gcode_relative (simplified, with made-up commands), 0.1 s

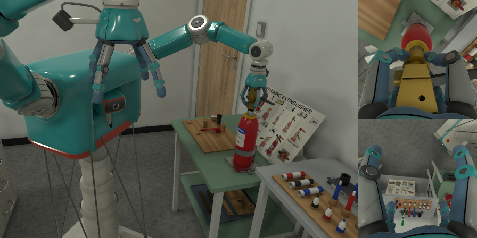R 421 -371 537, 0 0 -100, 0 100 0, 126, tips 0 -73 123, 72 0 123, 0 72 123, -72 0 123. L 581 302 301, 1 4 -100, 89 46 3, 34, tips 0 23 122, 25 0 122, 0 -25 122, -23 0 122. Base. Camera 682 -753 683, -34 84 -42, 92 39 4

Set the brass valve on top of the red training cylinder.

T2 G91 G1 X0.2 Y0.0 Z-3.9 A0.0 B0.0 C0.0 S19.5
